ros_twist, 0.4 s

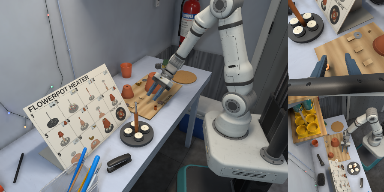R 454 -119 881, 52 47 -71, 68 -74 0, 43. Camera 366 763 1500, 12 -81 -57, -99 -15 0

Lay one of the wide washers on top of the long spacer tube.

twist: {linear: {x: -0.115, y: -0.112, z: -0.039}, angular: {x: -0.06, y: 0.08, z: -0.27}}
gripper: {position: 0.043}
